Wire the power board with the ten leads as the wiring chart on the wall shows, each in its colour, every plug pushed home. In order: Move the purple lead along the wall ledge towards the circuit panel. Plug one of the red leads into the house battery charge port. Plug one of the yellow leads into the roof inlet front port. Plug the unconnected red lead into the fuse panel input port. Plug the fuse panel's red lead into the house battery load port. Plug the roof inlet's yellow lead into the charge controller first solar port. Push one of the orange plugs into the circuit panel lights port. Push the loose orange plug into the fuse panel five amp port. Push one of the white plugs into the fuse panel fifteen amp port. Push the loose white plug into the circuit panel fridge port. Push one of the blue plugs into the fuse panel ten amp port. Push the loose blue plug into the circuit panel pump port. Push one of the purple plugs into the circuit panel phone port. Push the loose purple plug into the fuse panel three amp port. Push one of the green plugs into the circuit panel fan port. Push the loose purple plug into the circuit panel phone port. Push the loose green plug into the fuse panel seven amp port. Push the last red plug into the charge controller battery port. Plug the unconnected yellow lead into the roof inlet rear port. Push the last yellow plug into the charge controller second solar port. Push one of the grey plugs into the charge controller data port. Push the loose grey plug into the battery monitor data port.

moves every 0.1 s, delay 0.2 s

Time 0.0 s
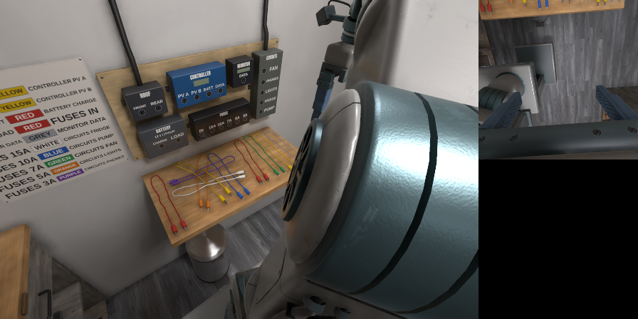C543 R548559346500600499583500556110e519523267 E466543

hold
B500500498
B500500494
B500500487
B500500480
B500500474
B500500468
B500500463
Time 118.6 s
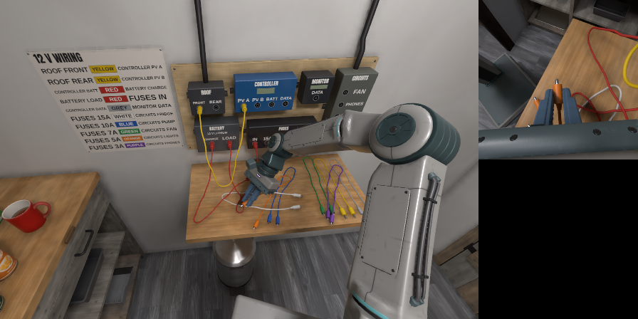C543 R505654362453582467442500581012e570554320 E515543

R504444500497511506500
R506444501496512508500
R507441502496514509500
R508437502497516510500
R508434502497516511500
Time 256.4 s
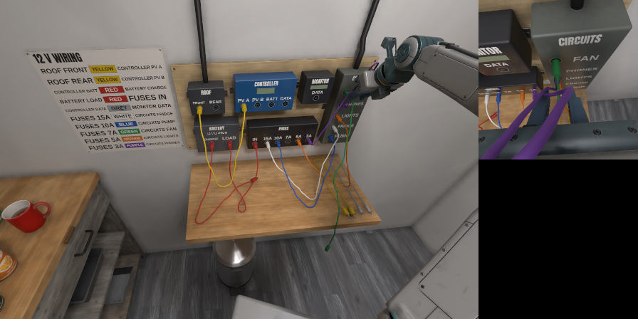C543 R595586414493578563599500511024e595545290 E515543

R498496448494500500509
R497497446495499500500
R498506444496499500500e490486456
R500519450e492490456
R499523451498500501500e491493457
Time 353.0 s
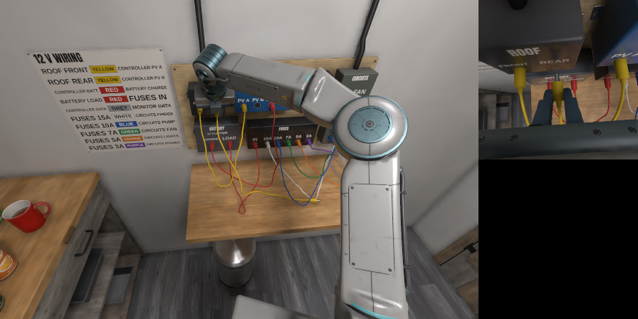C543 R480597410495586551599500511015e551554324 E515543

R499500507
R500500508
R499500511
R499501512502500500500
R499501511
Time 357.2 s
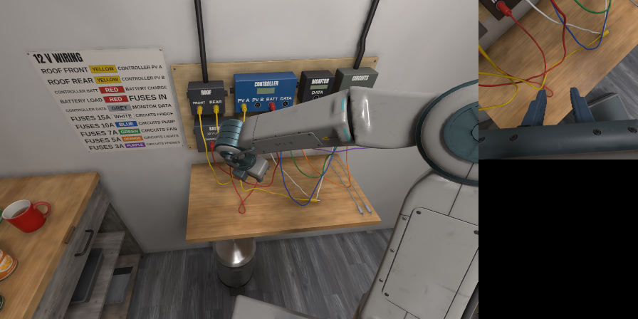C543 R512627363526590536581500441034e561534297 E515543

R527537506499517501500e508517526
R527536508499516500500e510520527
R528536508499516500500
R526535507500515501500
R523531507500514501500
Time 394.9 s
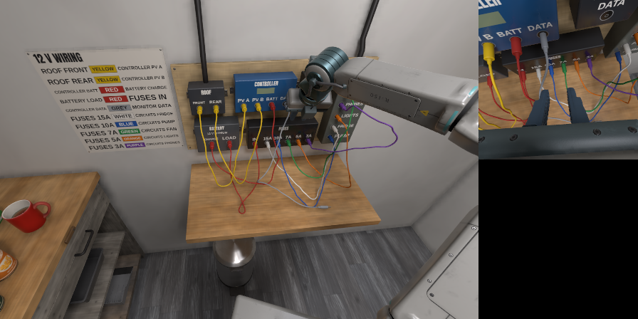C543 R546595396501584554600500497025e594546292 E515543

R516535467499525500500
R516537470499527500500
R516538471499527500500
R515537473500527500500
R516536474500526500500
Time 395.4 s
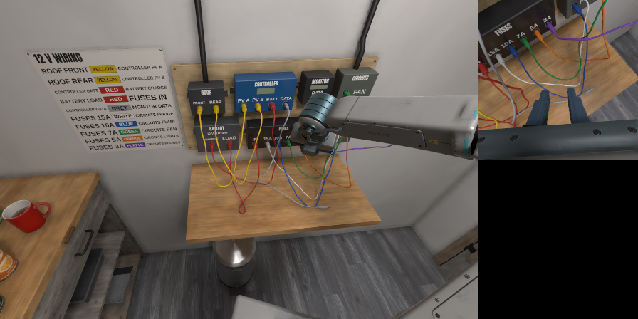C543 R554613377523585548590500456025e585535278 E515543

R517537477499526500500
R519539481499527500500
R521540489500527500500e508517534
R523540496500526500500e515524539
R526542502500526500500e517529542
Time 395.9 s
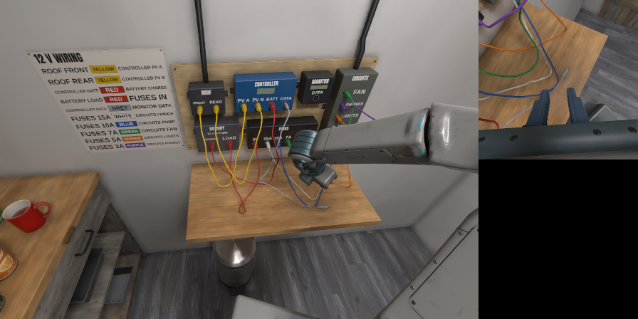C543 R563633364543585531558500418025e576533285 E515543

R526543504500527500500e516532542
R523541508500524500500e514534538
R520536513500520500500e511534534
R514528518500514500500e508530528
R509520520500509500500
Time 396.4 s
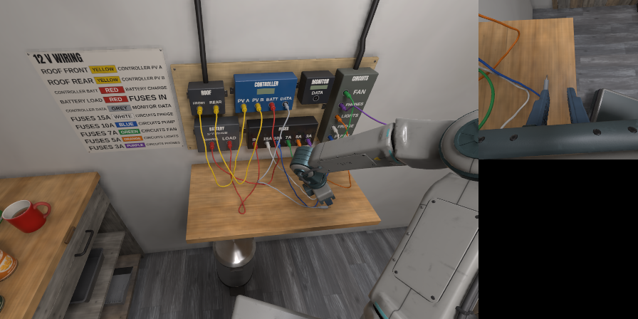C543 R576656365553585507513500401025e584549306 E515543

R505513516500505500500
R503509511500503500500
R502504505
hold
hold
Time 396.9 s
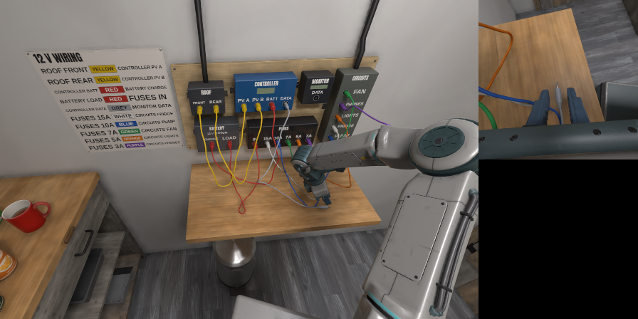C543 R581666373553585497496499400025e587561317 E515543

hold
hold
R500507500500498500495
R500514499500497500500
R500520498500497500500
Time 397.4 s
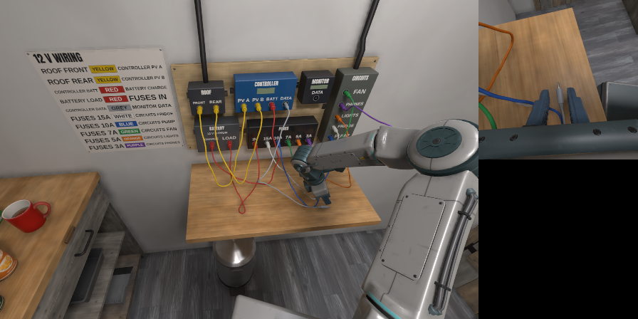C543 R581666374553585498496500400022e587561318 E515543

R500521498500497500500
R500519498
R499515499
R499509500501499501500
R500504500
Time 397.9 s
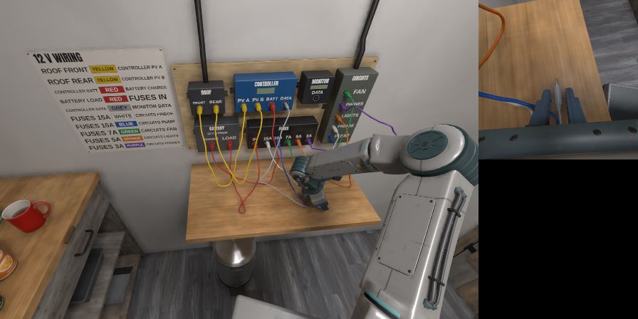C543 R581676373553585500501499400020e587566321 E515543

R501500499500500500500
R500500500
hold
R500500500500500500479
hold
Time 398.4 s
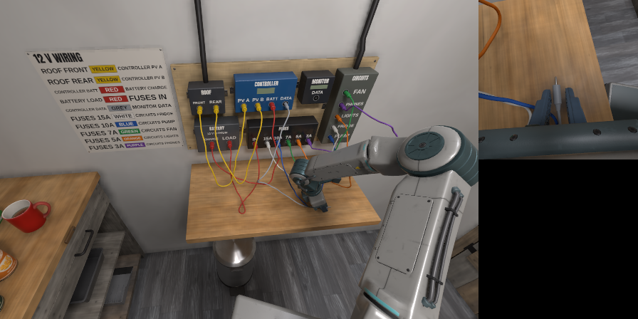C543 R581678373553585501501500400020e588567322 E515543

hold
hold
R500499500
R500497500
R500494500
R500490500
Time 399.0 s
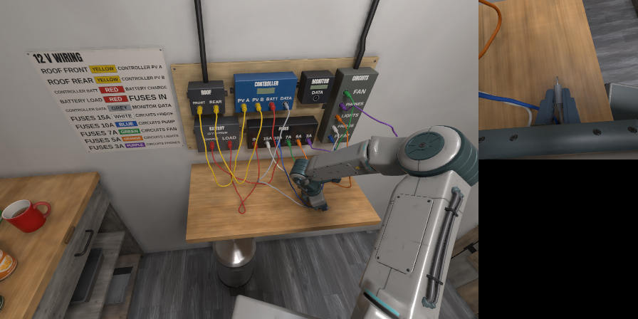C543 R581678373553585501501500400010e588567322 E515543

R500487500
R500489500e502495495
R501492500
R501496500
hold
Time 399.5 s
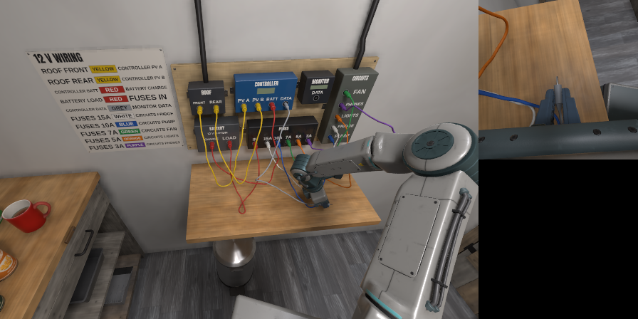C543 R581673373553585501501500400010e588564320 E515543

hold
hold
R498495497500497500500
R496488494500494500500
R492478489500489500500
R490470486500485500500
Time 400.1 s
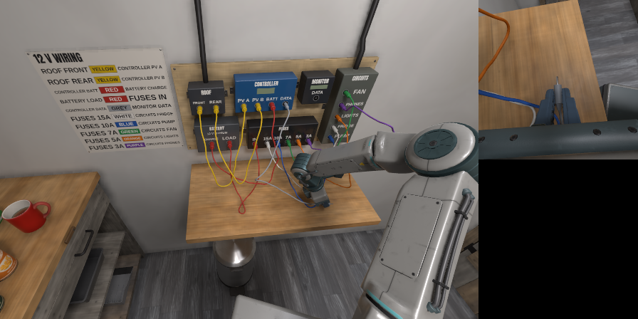C543 R581671372553585501503500400010e588563318 E515543

R488465488500481500500
R488464491500479500500e495469465
R487462496500476500500
R487459500500473500500
R486457501500472500500
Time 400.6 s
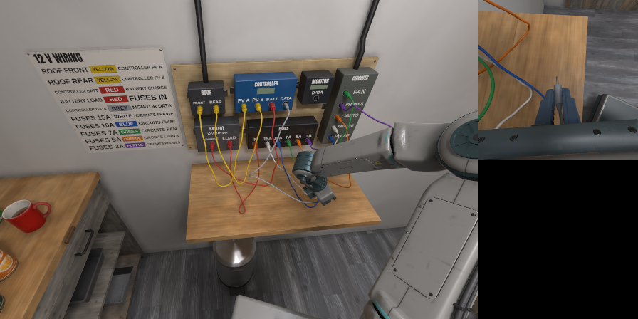C543 R576656367550585517532500405010e585547304 E515543

R486458502500472500500e490475454
R488457506500472500500e494481456
R490456510500472501500e501488460
R493456515500473501500e514498469
R497456520500474500500e529509480
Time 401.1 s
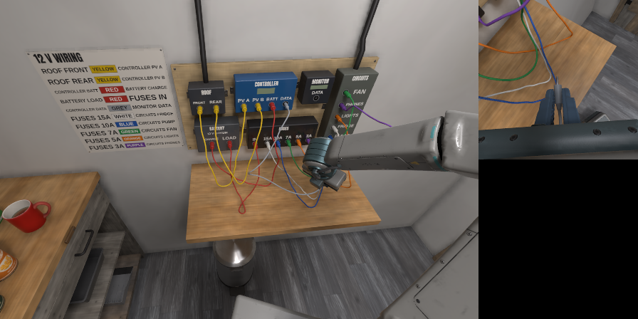C543 R568633368535585540575500433010e580533280 E515543

R499454525500473500500
R500453528500472500500
R501456531500475500500
R502462535500479500500
R503470541500483500500
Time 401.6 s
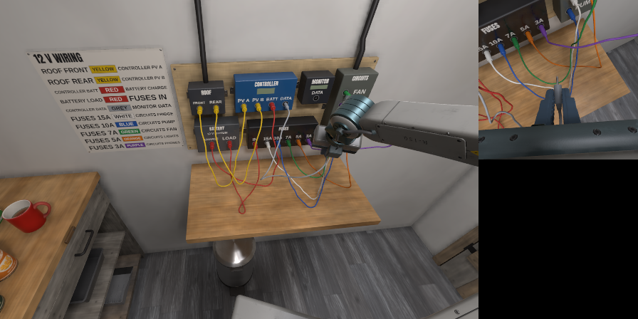C543 R566608379512585551598500478010e595539271 E515543

R505477545500488500500
R506483546500491500500
R505488545500493500500
R503495539501496500500
R500501533
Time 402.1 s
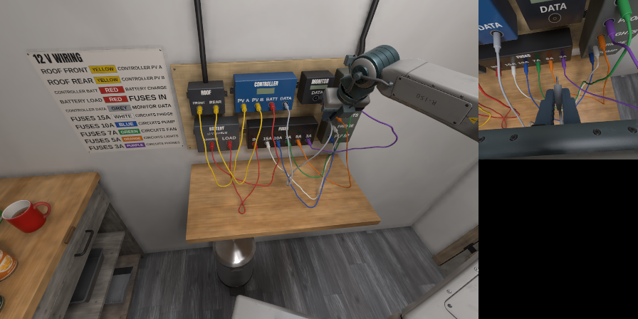C543 R568593400496585552600500507010e604552289 E515543

R498503526501500499500
R498504521
R499503513500500500500
R500501507
hold
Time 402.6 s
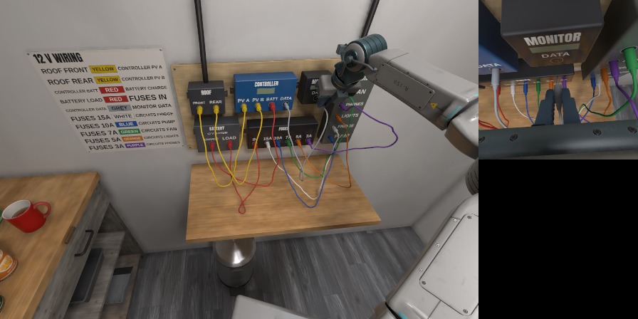C543 R568592417494585552599500511010e599558304 E515543

hold
hold
hold
hold
R500499503
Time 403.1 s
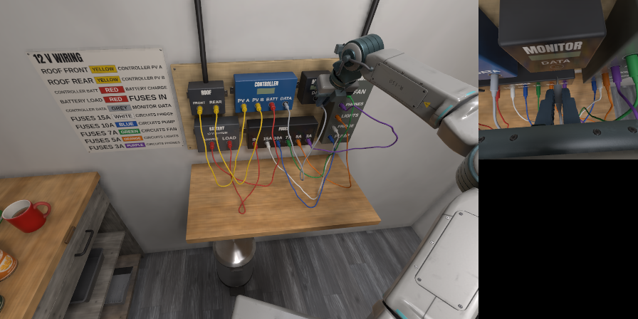C543 R568593419494585552599500511010e599559306 E515543

R500499506
R499500508
R499500508
R500500507
R500500506
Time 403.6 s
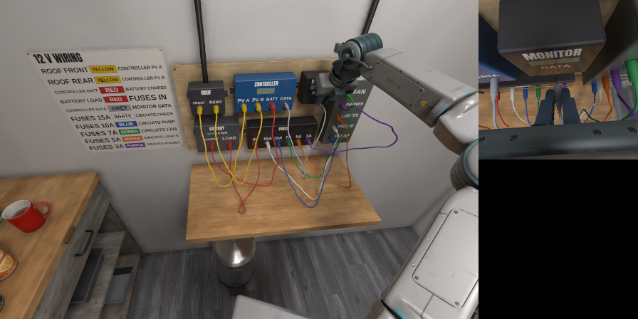C543 R568592421494585552599500511010e597560308 E515543

R499500508501500500500
R499500510
R499500511
R499500510502500500500
R499500511503500500500
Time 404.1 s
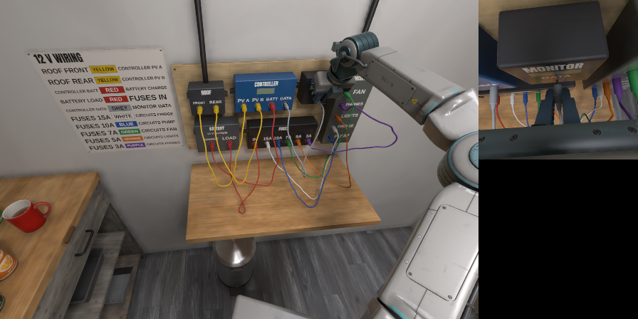C543 R568592425494585552599500511010e595562312 E515543

R499501510
R499500507
hold
hold
R500500502501500500500
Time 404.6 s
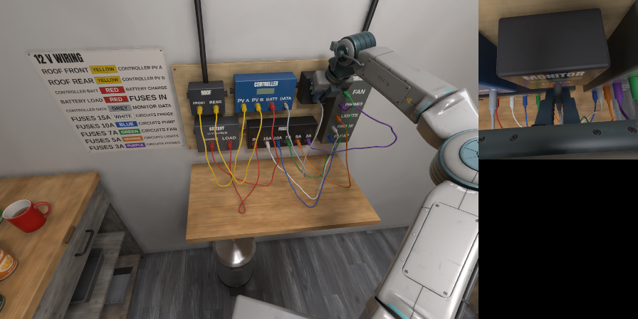C543 R567592427494585552599500511010e594563315 E515543

R500500498500500500500
R500500497
hold
hold
R500500499499500500512
hold
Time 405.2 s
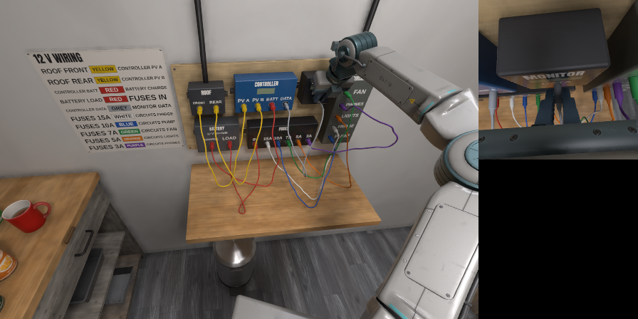C543 R568592426494585553599500511010e595562312 E515543

R500498498
R500495495
R501490487
R502486479500500500507
R502486470
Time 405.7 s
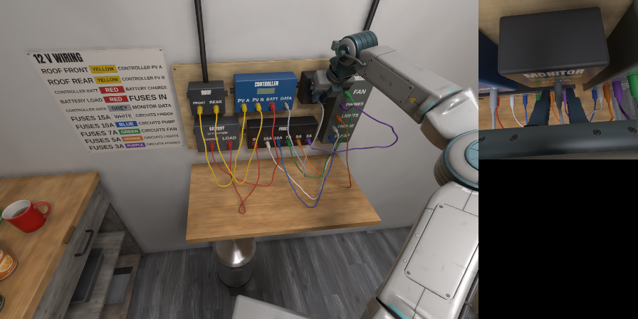C543 R568592425495585552599500511022e595562312 E515543

R500488462
R498492454e513480457
R495495449e511480453
R493498448e510483453
R492499449499499501540e508486454
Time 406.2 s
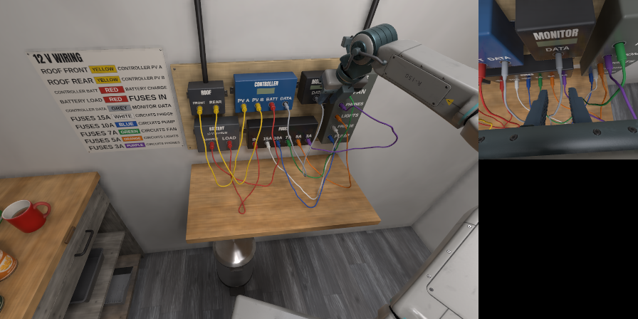C543 R568586408495585553599500511029e601553296 E515543

R489499449499499501540e505488455
R485498448499500500540
R480498450500500500540
R478498453
R479499456
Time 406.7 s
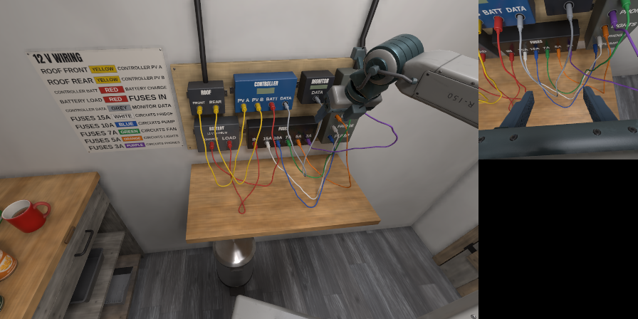C543 R563585380494585553599500511081e604545271 E515543

R480499459e501498472
R485499470e500499479
R491499482
R496499492
hold
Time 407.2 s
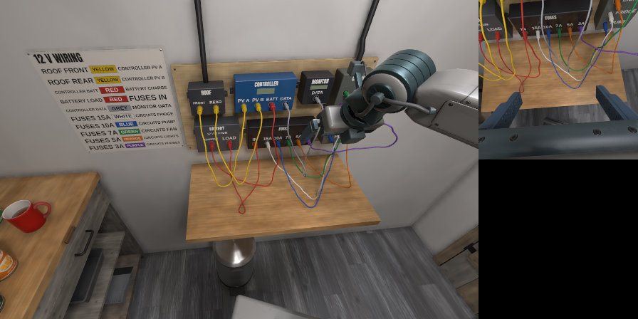C543 R552584358495585553599500511109e605543255 E515543

hold
hold
hold
hold
hold
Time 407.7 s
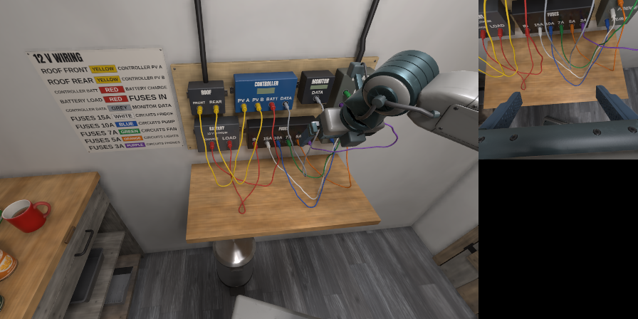C543 R551584356494585553599500511109e605544253 E515543

hold
hold
hold
hold
hold
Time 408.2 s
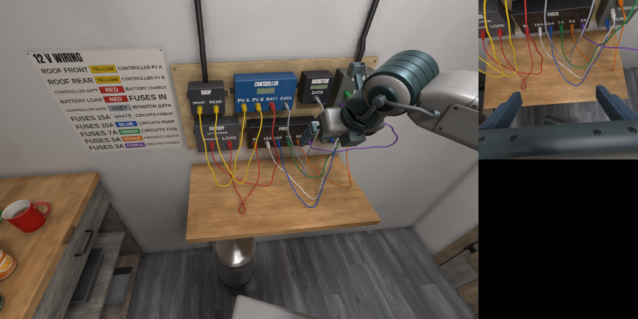C543 R551584356494585552599500511109e605544253 E515543

done
